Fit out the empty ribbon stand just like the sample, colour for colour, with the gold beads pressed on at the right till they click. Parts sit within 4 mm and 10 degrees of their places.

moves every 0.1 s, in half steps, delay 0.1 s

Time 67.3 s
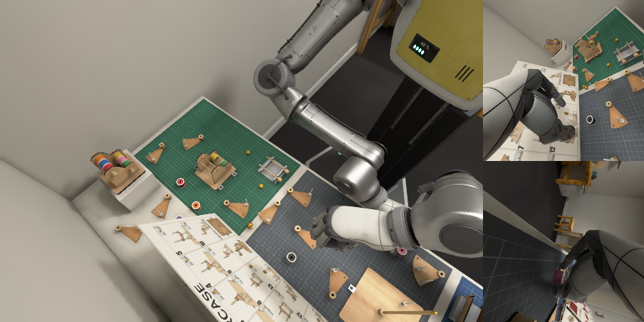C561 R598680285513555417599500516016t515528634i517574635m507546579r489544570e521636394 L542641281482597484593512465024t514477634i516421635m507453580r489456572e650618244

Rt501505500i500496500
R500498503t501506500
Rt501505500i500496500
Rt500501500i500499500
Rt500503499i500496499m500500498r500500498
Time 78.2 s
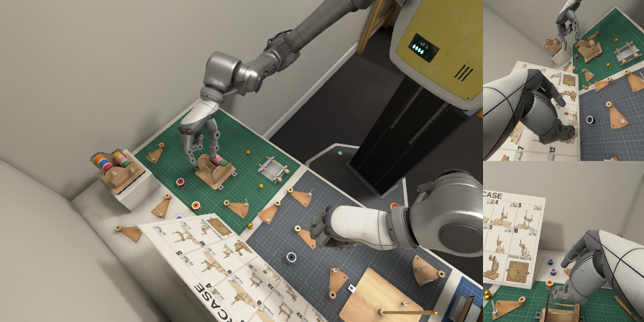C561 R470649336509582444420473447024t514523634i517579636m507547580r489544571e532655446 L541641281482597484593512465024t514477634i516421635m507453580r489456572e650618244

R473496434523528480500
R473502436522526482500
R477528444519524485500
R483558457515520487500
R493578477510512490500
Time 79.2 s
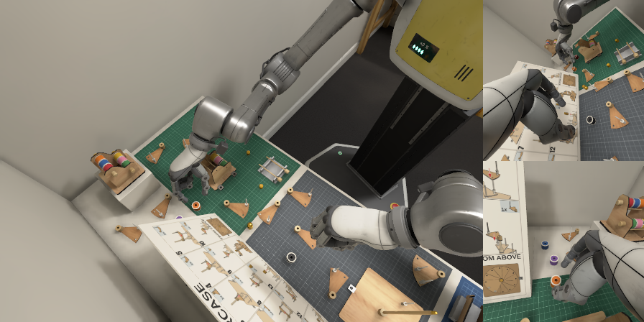C561 R463669319515590460405501468024t514523634i517579636m507547580r489544571e528652417 L542641281482597484593512465024t514477634i516421635m507453580r489456572e650618244

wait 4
R500498503
hold
hold
R496512499t500502499i499497499
R491528495499502502500t501506499i500494499m500500498r500500499
R494534495t501502500i500497500m500501500r500500501
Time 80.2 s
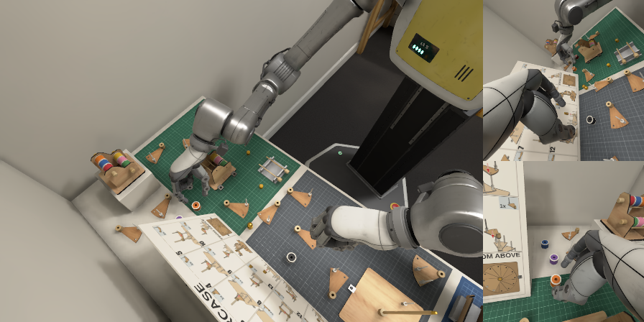C561 R462670319514590460405501468023t514523634i517578636m507547580r489544571e528652417 L542641281482597484593512465024t514477634i516421635m507453580r489456572e650618244

R499532494t500501500i500499500r500500501
R501524496t500503500i500496500m500500499r500500498
R502520497t500499500i500499500m500500501r500499500
R503514500t500503499i500495499m500500499r500500499
R502508501t500499500i500501500m500500501r500500501
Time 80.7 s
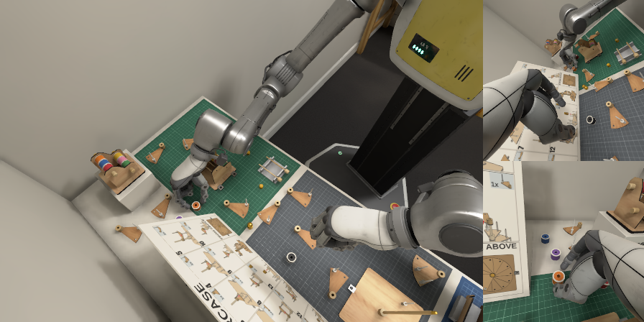C561 R461678317514590460405500468017t515527634i517574635m507547579r489544570e530653415 L542641281482597484593512465024t514477634i516421635m507453580r489456572e650618244

R502502501
Rm500500501r500500501
hold
R500498503t500501500i499499500
Rt501504500i500495500
Ri500495500
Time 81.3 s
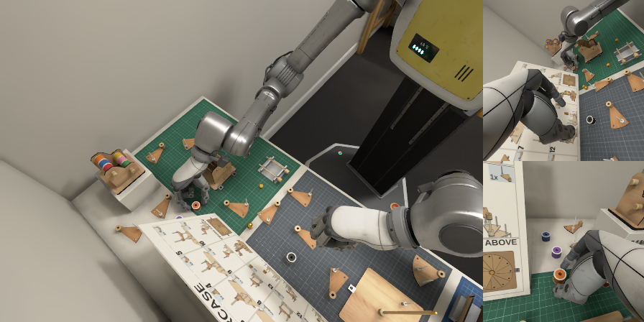C561 R462680317513590459405500468017t515527634i516574635m507547580r489543571e531654415 L542641281482597484593512465024t514477634i516421635m507453580r489456572e650618244

Ri500495500
Rt500503501i500495500
Ri500495500
R502496501t500499500i500498500
R502490501t500504498i500495498m500500499r500500499
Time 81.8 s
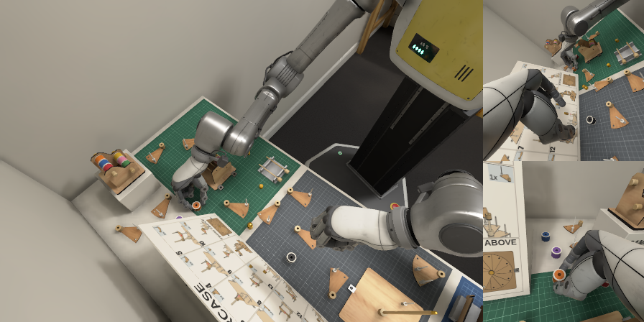C561 R462679317513590459405500468010t515531635i517568636m507547580r489543571e531654415 L542641281482597484593512465024t514477634i516421635m507453580r489456572e650618244

R502482501t500504498m500500497r500500497
R500470503t501507499i501495499
R500462503m500500497r500500497
R500472503m500500497r500501497
R502486501t500505499m500500497
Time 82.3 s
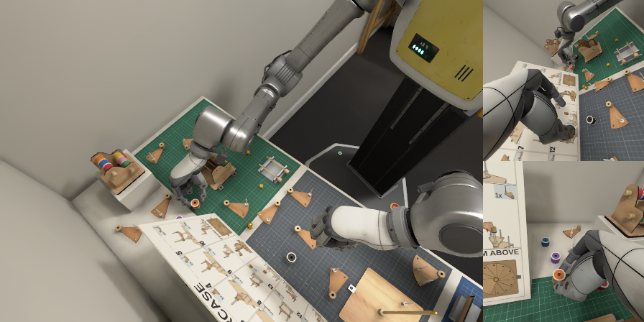C561 R461674317513590459405500469009t515532634i517567636m507547577r489543568e530653415 L542641281482597484593512465024t514477634i516421635m507453580r489456572e650618244

hold
hold
R502488507505498504500
R506476512511496509500
R508462516520494513500
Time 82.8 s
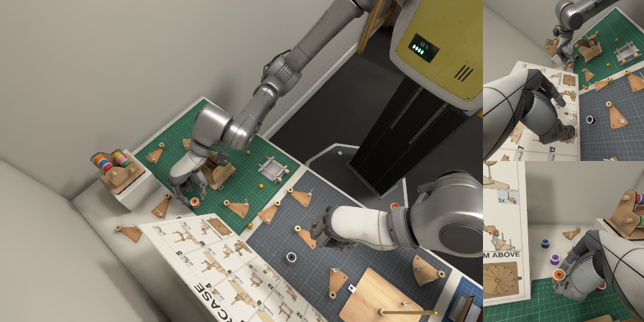C561 R462672317513591460405500468009t515532634i517567636m507547574r489544566e529652415 L542641281482597484593512465024t514477634i516421635m507453580r489456572e650618244

R511454519525492517500
R511454521528492519500
R510460520531492519500
R511470519532490520500e470470497
R511478516532490520500
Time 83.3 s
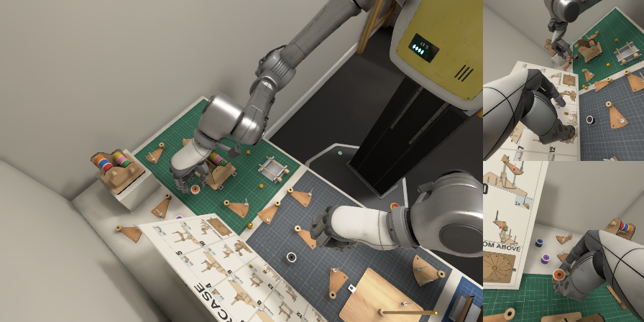C561 R463662323499599484408493461009t515532634i517567636m507547574r489544566e524648415 L542641281482597484593512465024t514477634i516421635m507453580r489456572e650618244

R509482517531490519500
R509484515531490519500
R509486515531490519500
R511488516532492520500
R511488516531492522500
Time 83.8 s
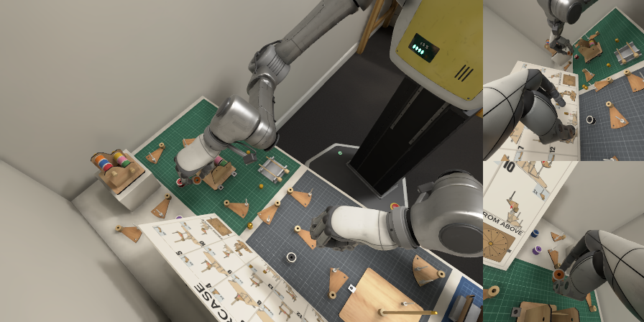C561 R465658327482598511414489451009t515532634i517567636m507547574r489544566e519642415 L542641281482597484593512465024t514477634i516421635m507453580r489456572e650618244

R511488516530490521500
R511488516531490519500
R511488516531490519500
R511488516531492519500
R509490517531492519500e485480496
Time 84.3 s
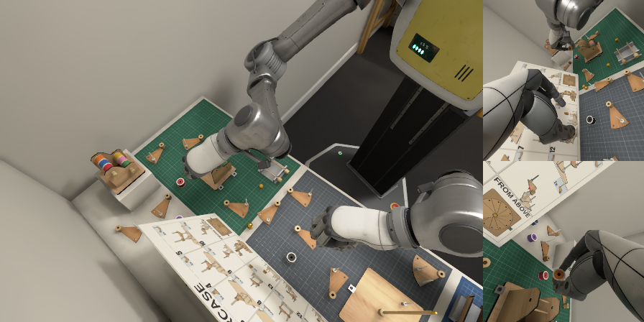C561 R467655332463586534420489440009t515532634i517567636m507547574r489544566e516639414 L542641281482597484593512465024t514477634i516421635m507453580r489456572e650618244

R509490515530492521500e485480496
R509490517530490521500e487482497
R511492519531490519500
R510494520531492519500
R510498523530492521500
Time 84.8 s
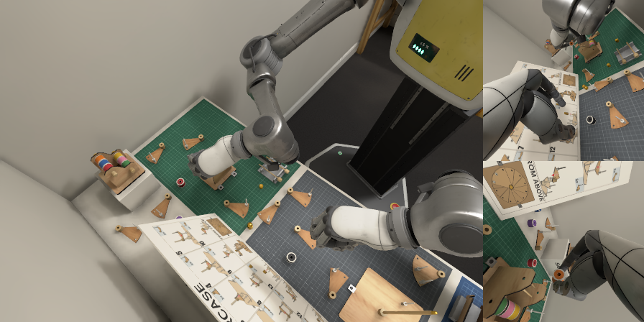C561 R468652336445566551427493432009t515532634i517567636m507547574r489544566e512635414 L542641281482597484593512465024t514477634i516421635m507453580r489456572e650618244

R510500526530492521500
R509504525528492516500
R510510520523494513500
R506518515514496508500
R503524510506500505500
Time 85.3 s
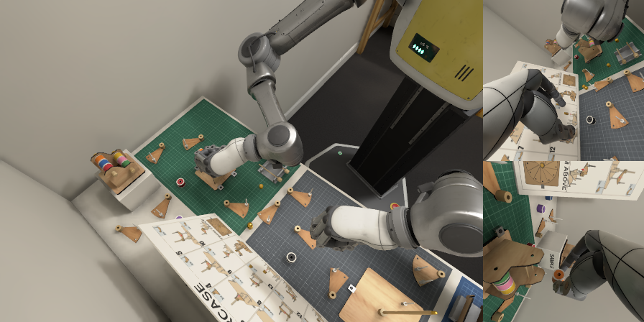C561 R470653342433544560433499426009t515532634i517567636m507547574r489544566e511633416 L542641281482597484593512465024t514477634i516421635m507453580r489456572e650618244

R501516506
R502506501
R502500501500500500500
hold
hold
R500502503501498498500
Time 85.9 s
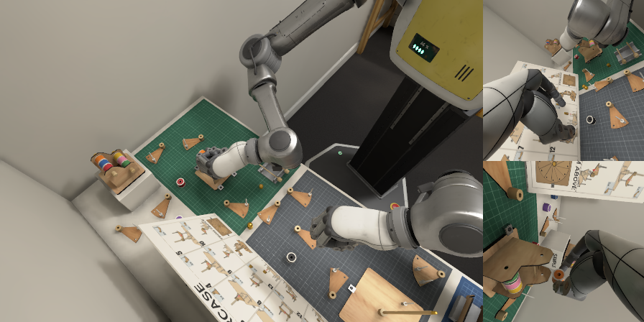C561 R470656342433542561433499426009t515532634i517567636m507547574r489544566e512635417 L542641281482597484593512465024t514477634i516421635m507453580r489456572e650618244

R499508504501496498500
R499516504e496498505
R500522503
R499524502
R500526503
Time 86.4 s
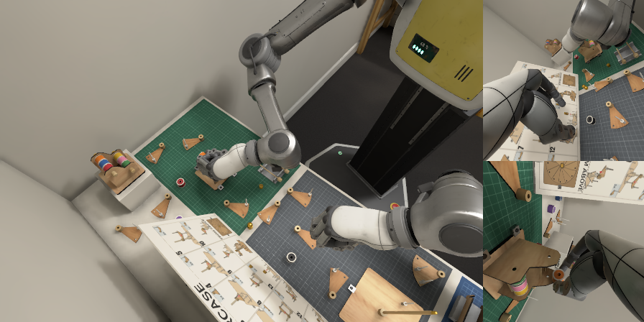C561 R470660343432542560434500425009t515532634i517567636m507547574r489544566e512635418 L542641281482597484593512465024t514477634i516421635m507453580r489456572e650618244

R499520504
R499514504
R499508504
R499504504t501504499i500496499
Rt500501500i500499500
